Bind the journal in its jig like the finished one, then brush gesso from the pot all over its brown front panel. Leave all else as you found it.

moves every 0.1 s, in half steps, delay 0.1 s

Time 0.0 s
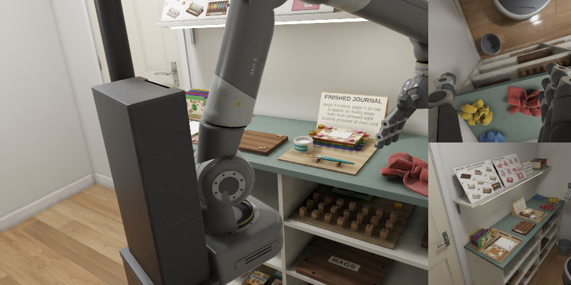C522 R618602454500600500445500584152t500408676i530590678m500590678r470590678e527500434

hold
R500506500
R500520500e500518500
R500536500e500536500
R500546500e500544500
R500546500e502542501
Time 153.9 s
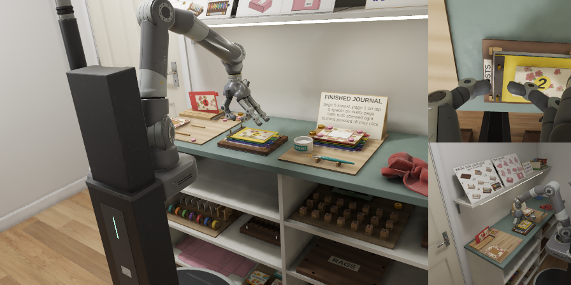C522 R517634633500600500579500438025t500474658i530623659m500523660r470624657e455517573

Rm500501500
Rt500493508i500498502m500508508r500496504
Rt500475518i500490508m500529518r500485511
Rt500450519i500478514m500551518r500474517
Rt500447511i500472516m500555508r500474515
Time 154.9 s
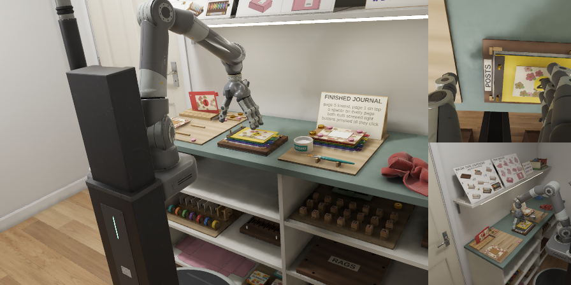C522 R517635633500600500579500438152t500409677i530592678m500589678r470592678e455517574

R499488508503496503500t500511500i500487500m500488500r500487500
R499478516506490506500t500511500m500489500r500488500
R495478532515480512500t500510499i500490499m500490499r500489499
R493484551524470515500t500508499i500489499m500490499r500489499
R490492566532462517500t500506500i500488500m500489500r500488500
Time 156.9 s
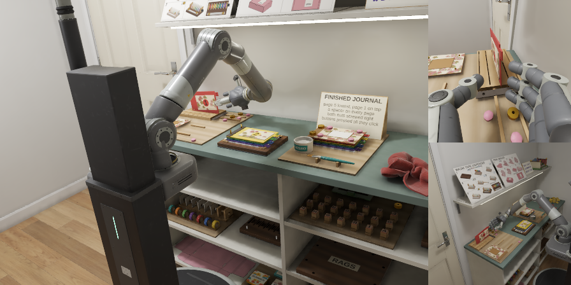C522 R504631704438528573576500565039t500461676i530523678m500523678r470523678e501548592

R483522524513500500500t500512500i500497500m500498500
R473522524t500502500i500499500m500499500r500499500e495516521
R468516525500500500500t500502499i500497499m500497499r500497499
R471504522t500503500i500499500m500499500r500499500
R481500512t500505500
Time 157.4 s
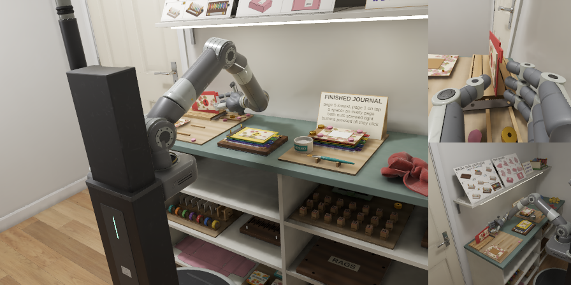C522 R498636711436520575575492566024t500472676i530519678m500519678r470519678e504556597

R492500506m500501500
R497500503t500499500
Rt500502499i500499500m500499500r500499500
Rt500503500i500501500m500500501r500501500
Rt500503500i500499500m500499500r500499500
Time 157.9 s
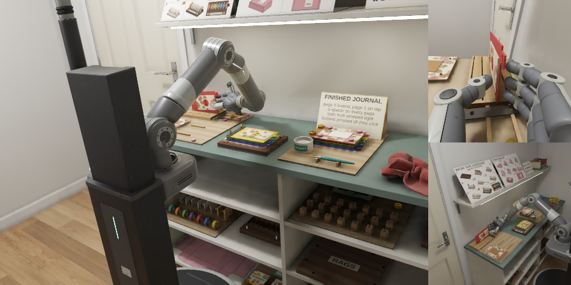C522 R495636713437520575575492566020t500475676i530519678m500519678r470519678e503556598

R503498497t500504499i500498499m500498499r500498499
R518490485499500497500t500501500i500501500m500500499r500501500
R533482471496500494500i500501500m500501500
R544478464494500492500
R541480468494500492500
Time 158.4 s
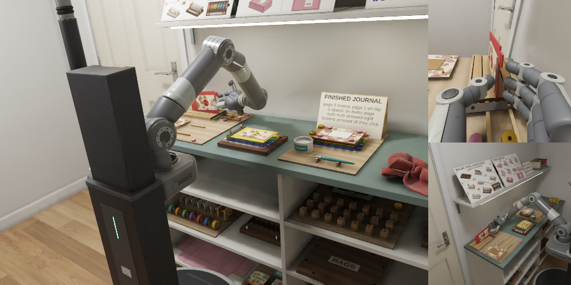C522 R499634710437522575575492566016t500479675i530519678m500518678r470519678e503553596

R523484483496500494500
R503490497495500496500
R485496512
R476500519
R480502514
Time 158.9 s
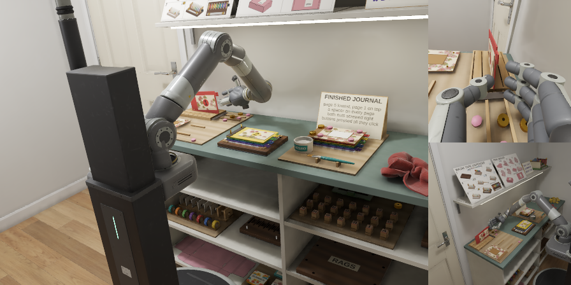C522 R504631707439529574575491566017t500479675i530519678m500519678r470519678e501549593

R489502507
hold
hold
hold
hold
R488502511
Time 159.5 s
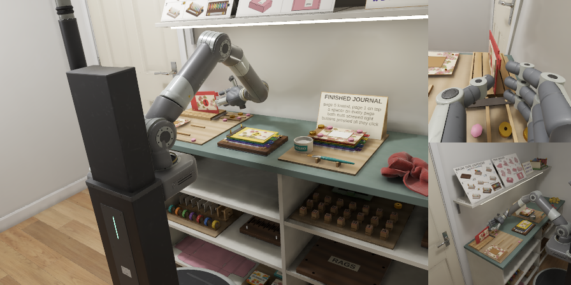C522 R501631709439529574575491566017t500479675i530519678m500519678r470519678e500549595

R473502522
R467504527
R471502522
R480502516
R483500511
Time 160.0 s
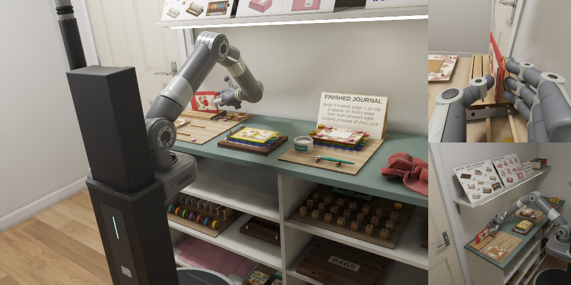C522 R495632714439529574575491566017t500479675i530519678m500519678r470520678e498550597

R492500506
R497500501
hold
hold
Rt500503500i500497500m500496500r500497500
Rt500504500i500496500r500496500
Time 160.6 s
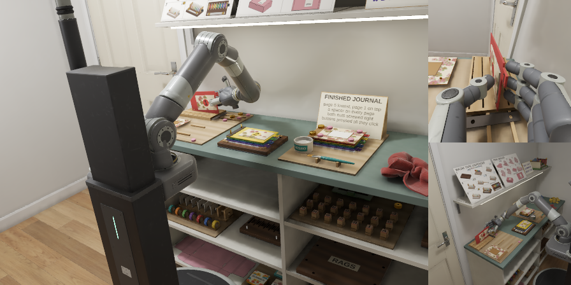C522 R492632716439529574575491566017t500479675i530519678m500519678r470520678e497550598

Ri500496500m500495500r500496500
Rt500504500i500496500m500495500r500496500
Rt500504500i500496500m500495500r500496500
Ri500496500m500495500r500496500
Rt500504500i500496500m500495500r500496500
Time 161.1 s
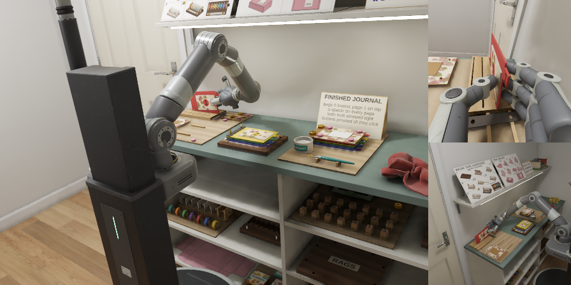C522 R492632715439529574575491566005t500484675i530513678m500512678r470513678e497550598

Rt500499500i500495500m500500499r500496500
Ri500501500m500501499r500496500
Rt500501500i500499500m500498500r500501500
Rt500514495i500494498m500492498r500495498
Rt500526487i500487494m500485494r500489494
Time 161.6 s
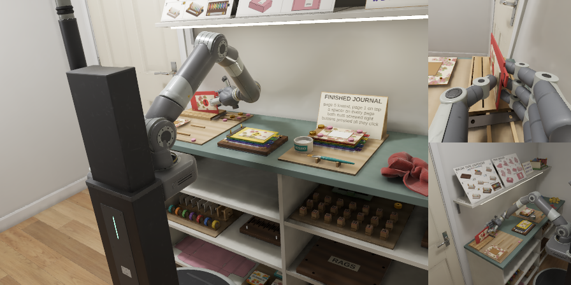C522 R492632715439529574575491566004t500483676i530511678m500511678r470511678e497550598

Rt500533482i500483492m500482492r500483492
Rt500531482i500483492m500482491
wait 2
R502486501
R503470499
R506460496
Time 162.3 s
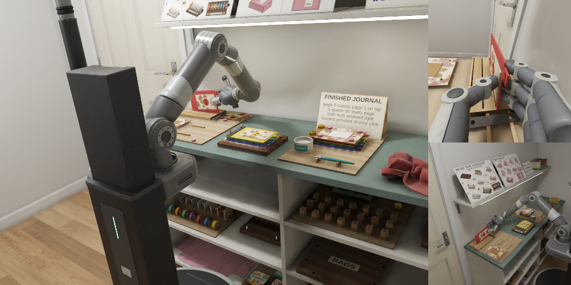C522 R493630716439529574575491566000t500487675i530510678m500509678r470509677e497549598

R512462489
R529466476
R547472463
R556476454499498502500
R556480448499498504500
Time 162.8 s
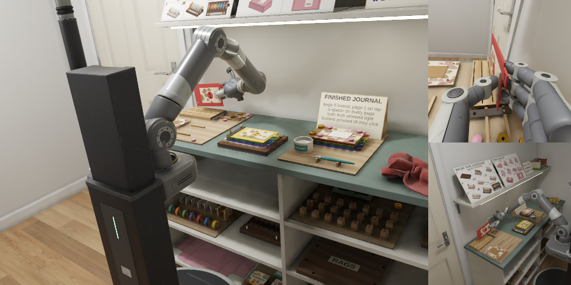C522 R501621709439529574575491566000t500487675i530510678m500509678r470509677e496544593

R551484446493500508500
R546486442490500511500e509494480
R539490435483500518500
R539496425477500524500
R540498408471500528500
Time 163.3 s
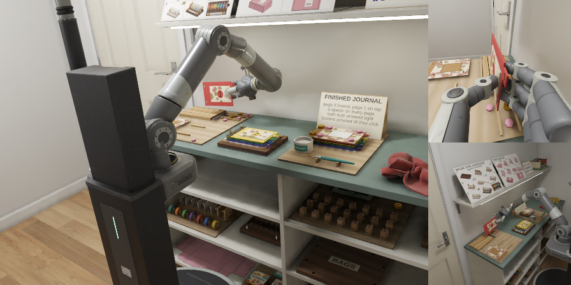C522 R514617692436530571575507565000t500487675i530510678m500509678r470509677e500542586

R544500397465502534500
R544500392462502536500
R542500392462502536500
R542500392462500537500
R544502390460500537500
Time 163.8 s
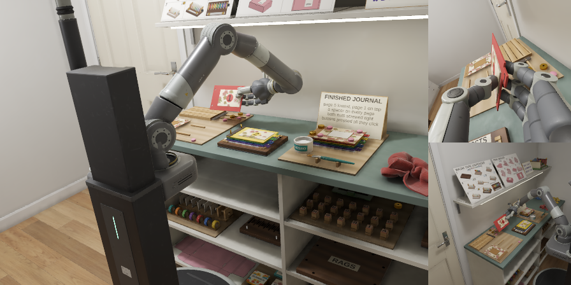C522 R526617663429531563568550553000t500487675i530510678m500509678r470509677e505541576

R544506392458500534500
R540510395459500532500
R541518400460500531500
R540524404460500529500
R537532407460500529500
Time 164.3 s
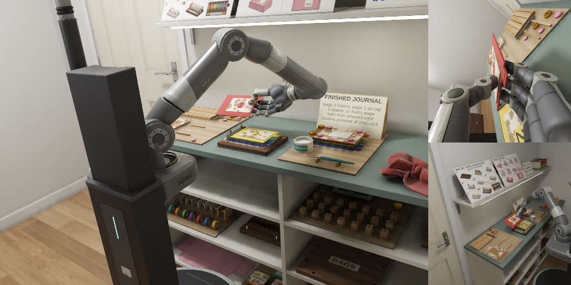C522 R537620634420530553548584525000t500487675i530510678m500509678r470509677e514545568

R535540411462502529500
R533544416464502525500
R531542424467500522500
R522532444473498516500
R514522465483498511500
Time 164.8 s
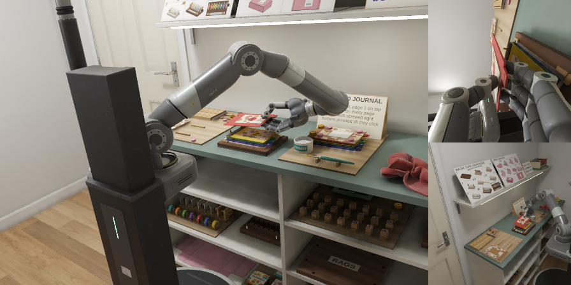C522 R547630611415527544527596493000t500487675i530510678m500509678r470509677e525557559

R507512481491500507500
R503506491495500502500t500530483i500483492m500481491r500485493e507508486
hold
hold
hold
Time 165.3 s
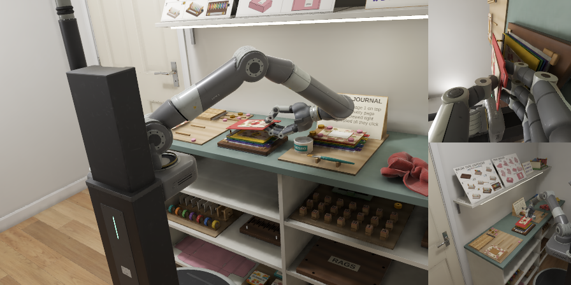C522 R548632607414527542523596486000t500487675i530510678m500509678r470509677e528561555

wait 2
R500506500
R500514500
R500516500
R500512500
R497510501499500497500
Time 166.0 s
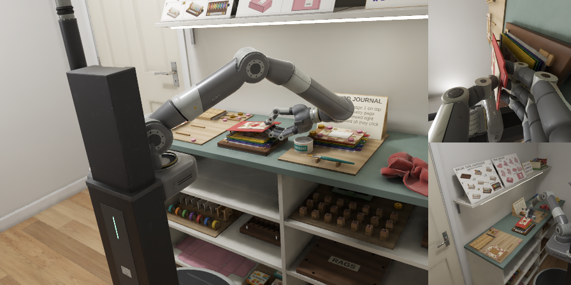C522 R548635607413527542523596486000t500487675i530510678m500509678r470509677e528562556

R497508501498500495500
R497500501494500494500
R497496501493500491500
R497496501494500492500
hold
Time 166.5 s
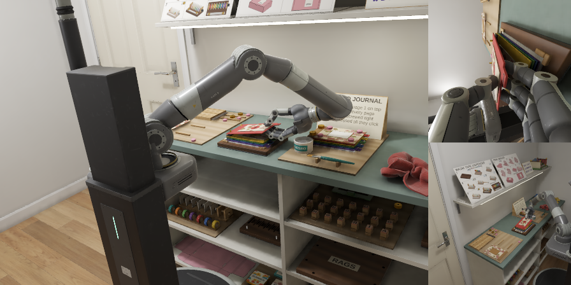C522 R548636607415533541528594483000t500486675i530509678m500509678r470509677e526559558

hold
hold
Rt500523488i500487494m500485493r500489495
Rt500508497i500496498m500495498r500496499
Rt500499500i500501500m500501500r500501500
Rt500498500i500502500m500502500r500502500
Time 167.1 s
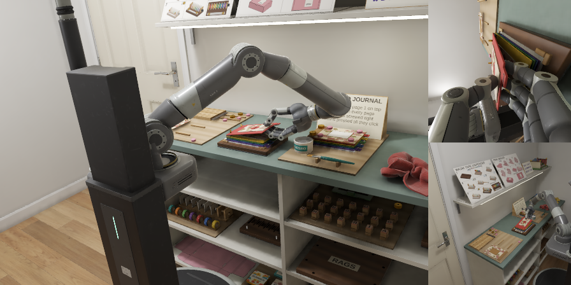C522 R548636607416535541530594482001t500486675i530510678m500510678r470510678e526558559

Rt500497500i500503500m500503500r500503500
Rt500496500i500504500m500504500r500504500
Rt500491500i500510500m500511500r500509500
Rt500493500i500511500r500509500
Ri500512500m500511500
Ri500511501m500509500
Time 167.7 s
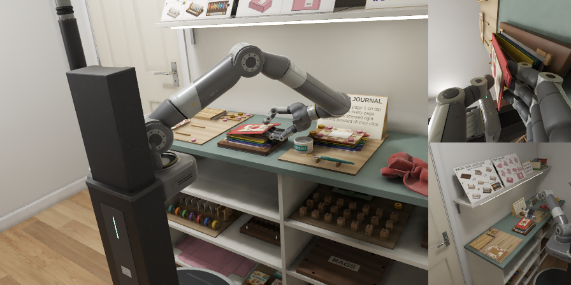C522 R548635607416535541530594482017t500477676i530516677m500517677r470519678e525558559

R500504500i500511502m500509501
R497502501495500496500i500511502m500509502
R496498501490500492500i500511503
R495496502489498490500i500510503
R497496501488500487500m500505501
